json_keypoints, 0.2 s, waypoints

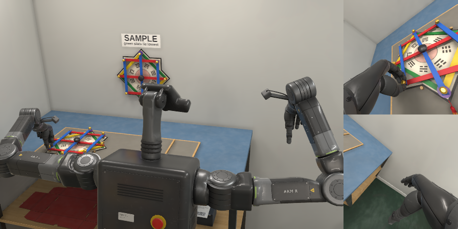R 364 -412 278, 0 0 -100, 100 0 0, 96, tips 15 -12 123, 21 106 124, 4 106 125, -13 107 122, -28 104 102. L 464 662 50, 0 0 -100, -97 -25 0, 6, tips 14 -34 125, 25 -55 126, 6 -55 124, -10 -41 58, -22 -41 52. Base. Camera -858 -352 853, 88 27 -39, 28 -96 -3
{"right": {"points": [364.4, -411.8, 397.8, 306.3, -411.7, 277.8, 422.3, -411.7, 277.7], "thumb": [15.0, -12.0, 123.1], "index": [21.1, 105.6, 124.2], "middle": [4.0, 106.2, 125.3], "ring": [-12.5, 106.7, 121.6], "little": [-28.1, 104.4, 102.2]}, "left": {"points": [463.4, 661.5, 169.6, 450.7, 658.5, 49.6, 476.3, 665.2, 49.6], "thumb": [13.8, -33.7, 124.8], "index": [25.3, -55.1, 125.8], "middle": [6.1, -55.3, 124.0], "ring": [-9.6, -40.8, 58.1], "little": [-21.6, -41.0, 52.3]}, "base": [0.0, 0.0, 0.000]}

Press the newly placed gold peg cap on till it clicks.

{"right": {"points": [364.6, -411.7, 397.8, 306.4, -411.6, 277.9, 422.4, -411.6, 277.7]}, "left": {"points": [463.6, 661.5, 167.2, 449.4, 658.1, 47.2, 477.5, 665.5, 47.2], "thumb": [13.8, -32.3, 124.3], "index": [24.9, -56.4, 125.7], "middle": [6.2, -57.8, 124.1], "ring": [-9.6, -40.9, 58.4], "little": [-21.4, -41.0, 52.8]}}
